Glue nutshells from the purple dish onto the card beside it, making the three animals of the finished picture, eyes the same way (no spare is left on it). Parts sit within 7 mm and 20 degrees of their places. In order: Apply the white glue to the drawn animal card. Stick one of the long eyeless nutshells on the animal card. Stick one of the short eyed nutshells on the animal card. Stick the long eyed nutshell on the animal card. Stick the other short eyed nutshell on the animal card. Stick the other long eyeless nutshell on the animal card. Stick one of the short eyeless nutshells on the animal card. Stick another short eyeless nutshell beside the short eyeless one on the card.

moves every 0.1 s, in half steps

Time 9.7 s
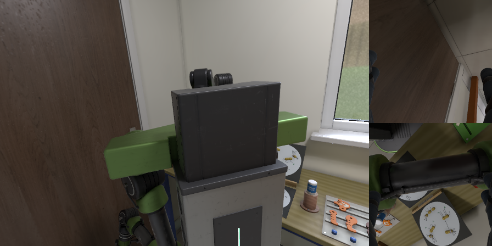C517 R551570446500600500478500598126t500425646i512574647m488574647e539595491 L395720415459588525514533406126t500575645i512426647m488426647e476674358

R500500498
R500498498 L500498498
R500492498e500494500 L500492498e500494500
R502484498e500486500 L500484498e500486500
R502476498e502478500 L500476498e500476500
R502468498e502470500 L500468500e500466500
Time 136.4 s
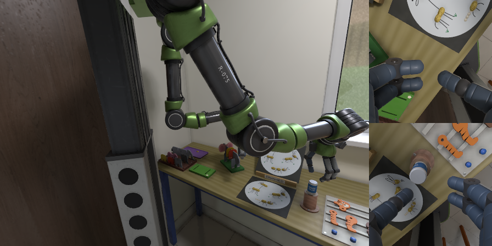C517 R622607393500600500512500401044t500469646i512530647m488530647e540544355 L562610445500600496474496404016t500517629i512484631m488484631e483554454

L418454669502404502500
L416474672502384502500
L416486674502374502500
L414494674502370502500
L415498676502368502500
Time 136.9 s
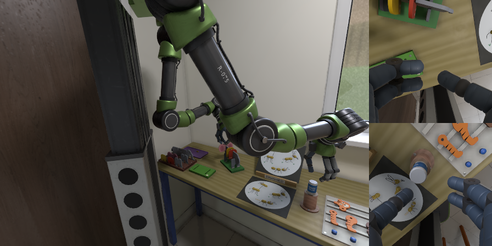C517 R622607393500600500512500401044t500469646i512530647m488530647e540544355 L547605478502600496546495411016t500517629i512484631m488484631e473551440

L415500676502368500500
L415504678502368500500
L413510678502366502500
L413526676502366502500
L416544672502366502500
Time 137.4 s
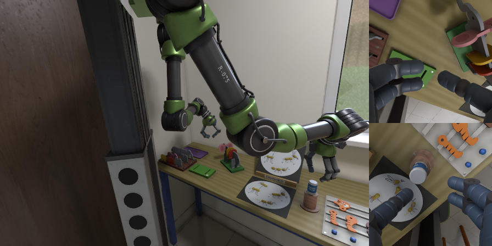C517 R622607393500600500512500401044t500469646i512530647m488530647e540544355 L532607511504600498597496477016t500517629i512484631m488484631e484552434

L420570663502368502500
L425594653502368502500
L432618638502368502500
L437634626502368502500
L442642614504380502500
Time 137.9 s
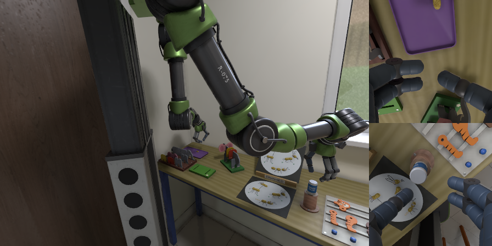C517 R622607393500600500512500401044t500469646i512530647m488530647e540544355 L520626538503600500581498558016t500517629i512484631m488484631e490554443

L449640603504398502500
L458620585504428502500
L467594564504456500500
L479558541504478500500
L486530521
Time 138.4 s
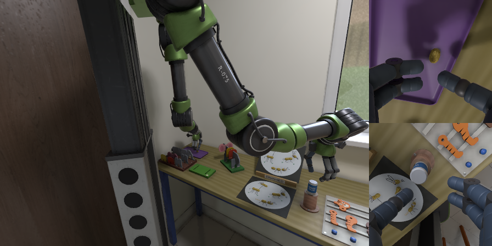C517 R622607394500600500512500401044t500469646i512530647m488530647e540544355 L513646552502600502553497585016t500517629i512484631m488484631e492554457

hold
hold
L498500498
hold
L498500498
L498510498
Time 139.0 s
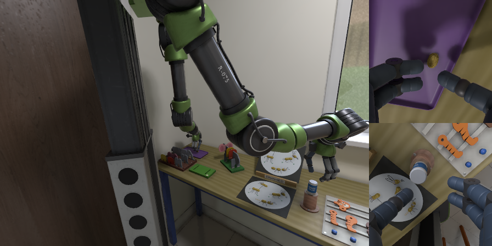C517 R622607393500600500512500401044t500469646i512530647m488530647e540544355 L513647553502600503552497585016t500517629i512484631m488484631e492554459

L498520498
L498524498
L498524498
L498518498
L498512500
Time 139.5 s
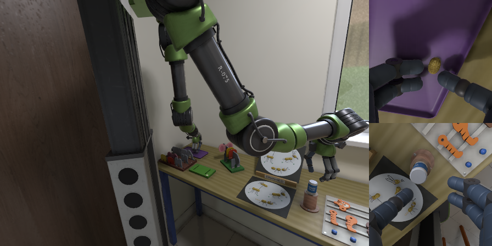C517 R622607394500600500512500401044t500469646i512530647m488530647e540544355 L513651553502600503552497585016t500517629i512484631m488484631e493554461

L498506500
hold
L498500498
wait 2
Lt500495500i500505500m500505500
hold
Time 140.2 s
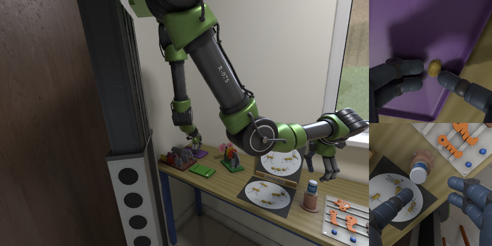C517 R622607394500600500512500401044t500469646i512530647m488530647e540544355 L513652553502600503552497585014t500516629i512485631m488485631e493554461

Lt500495500i500505500m500505500
Lt500495500i500505500m500505500
Lt500495500i500505500m500505500
Lt500497500i500502500m500505500
Lt500499499i500501499m500502500
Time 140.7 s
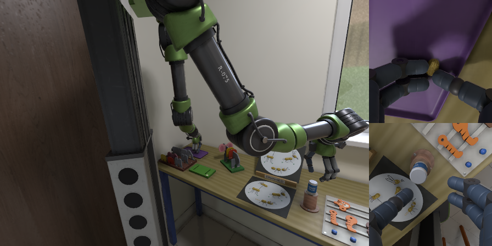C517 R622607393500600500512500401044t500469646i512530647m488530647e540544355 L513651553502600503552496585003t500511630i512489632m488493631e493554461

Lt500497498i500503498m500500499
Lt500496497i500504497m500500498
Li500504498m500500499
Lm500501500
Lm500501500
L498496498
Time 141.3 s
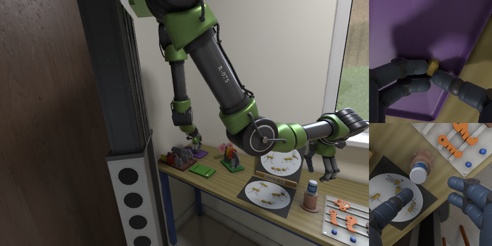C517 R622607394500600500512500401044t500469646i512530647m488530647e540544355 L513652553502600503552497585002t500510630i512489631m488494630e493554461

L498488498
L498480498
L498472498
L498472498
hold
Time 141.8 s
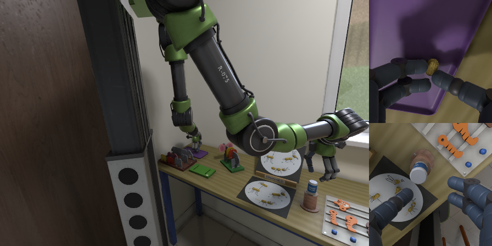C517 R622607394500600500512500401044t500469646i512530647m488530647e540544355 L513648553502600503552497585002t500510629i512488632m488494629e492554459

L498488498
hold
hold
hold
L505478486500504500500
L512454469500512500500
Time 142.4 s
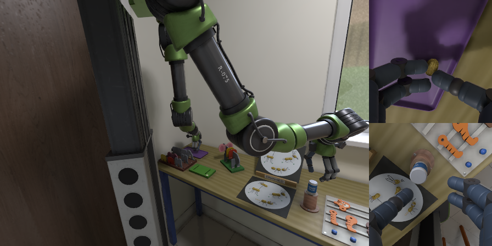C517 R622607394500600500512500401044t500469646i512530647m488530647e540544355 L513647552502600503552497585002t500510629i512488632m488494629e492554458

L522416445500536500500t500497499i500506497
L531388426500564500500
L536366410500592500500
L541360401500612500500
L546362391500624498500
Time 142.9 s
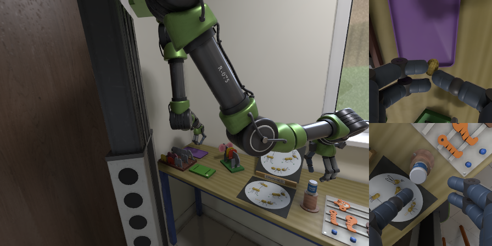C517 R622607393500600500512500401044t500469646i512530647m488530647e540544355 L518628539502600502581497559002t500510630i512489632m488494629e490554445

L550374381500628498500
L557392370500630498500
L560414356500632498500
L565438346498632498500
L568460338498632498500
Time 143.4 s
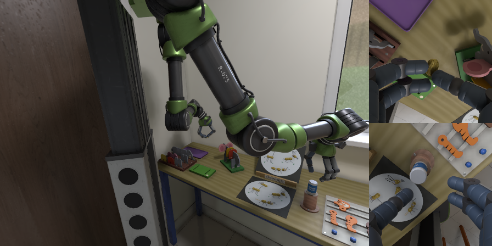C517 R622607393500600500512500401044t500469646i512530647m488530647e540544355 L529608515503600501598498479002t500510630i512489632m488494629e486552435

L570478335496630500500
L570490333496630500500
L570498333496630500500
L570500333498632498500
L568502332498632496500
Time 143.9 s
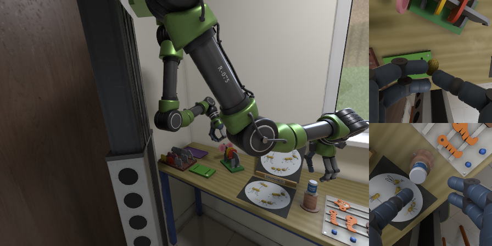C517 R622607393500600500512500401044t500469646i512530647m488530647e540544355 L543605484501600498549498413002t500510630i512489632m488494629e475551437

L568504330501630492500
L568512330501626490500
L570524331499620488500
L570548333498594498500
L570570336497566508500
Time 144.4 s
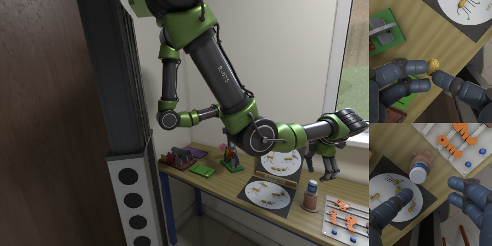C517 R622607393500600500512500401044t500469646i512530647m488530647e540544355 L556608453504600498472499404002t500510630i512489632m488494629e475553451

L565598348497536512500
L558618360
L551636373498506504500
L544646385
L539644401
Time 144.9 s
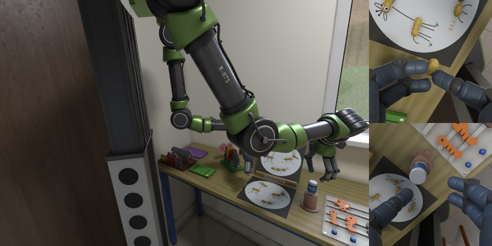C517 R622607393500600500512500401044t500469646i512530647m488530647e540544355 L567630427498600497457497410002t500510630i512489632m488494629e492554455

L532632418
L524606442
L515576465
L505546482
hold
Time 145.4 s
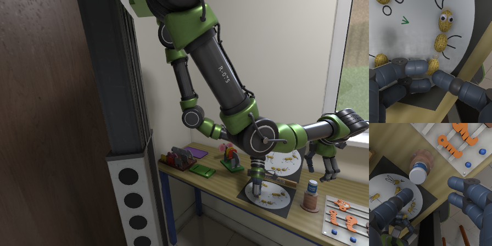C517 R622607393500600500512500401044t500469646i512530647m488530647e540544355 L572649416498600497457496410002t500510630i512489632m488494629e506553452

hold
hold
hold
hold
L498506500
L498510498
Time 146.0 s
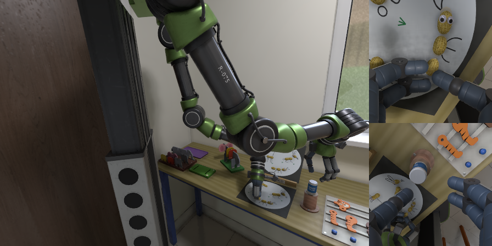C517 R622607393500600500512500401044t500469646i512530647m488530647e540544355 L572650416498600497457496410002t500510630i512489632m488494629e507553451

L496510498
hold
hold
L498500500
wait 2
Lt500498499i500503498
L498498500t500499500i500501500
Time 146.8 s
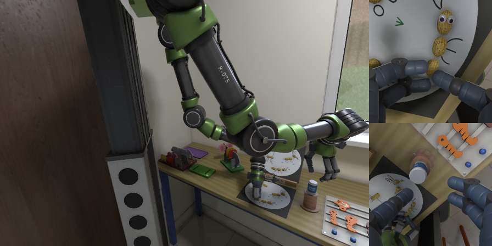C517 R622607393500600500512500401044t500469646i512530647m488530647e540544355 L572652416498600497457496410002t500510630i512489631m488494629e508553451

Lt500502500i500498500m500498500
L498496500t500503500i500497500m500497500
L498484500t500505500i500495500m500495500
L496468496t500506500i500495500m500492501
L485442479i500497500
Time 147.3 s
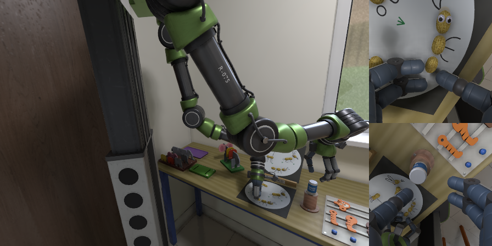C517 R622607393500600500512500401044t500469646i512530647m488530647e540544355 L572649415498600497458496410012t500516630i512484632m488488630e506553452

L471418458500498500500i500499499m500495501
L456392437500496500500
L447380428m500498500
L449388432500496500500m500499500
L458408445
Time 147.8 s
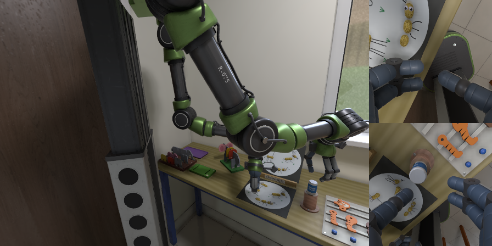C517 R622607393500600500512500401044t500469646i512530647m488530647e540544355 L564630404499600497459497409016t500517630i512484631m488484630e495554454

L472440464
hold
L493486491
hold
hold
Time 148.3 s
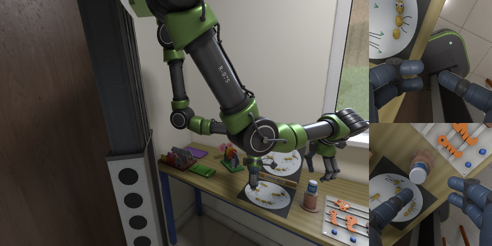C517 R622607393500600500512500401044t500469646i512530647m488530647e540544355 L562624401499600497460497408016t500517630i512484631m488484630e492554455

hold
hold
hold
hold
hold
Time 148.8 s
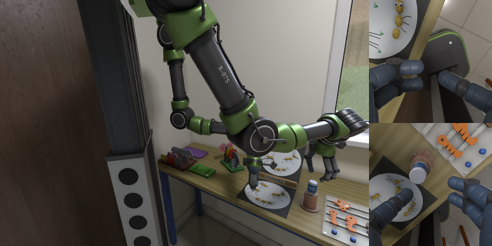C517 R622607393500600500512500401044t500469646i512530647m488530647e540544355 L562624401499600497460497408016t500517630i512484631m488484630e492554455

hold
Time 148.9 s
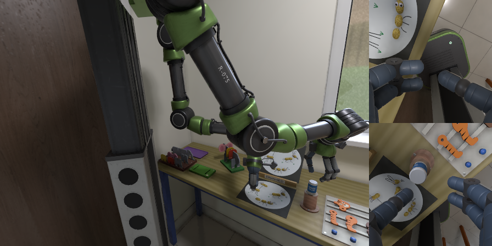C517 R622607393500600500512500401044t500469646i512530647m488530647e540544355 L562624401499600497460497408016t500517630i512484631m488484630e492554455

hold
hold
hold
hold
hold
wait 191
done
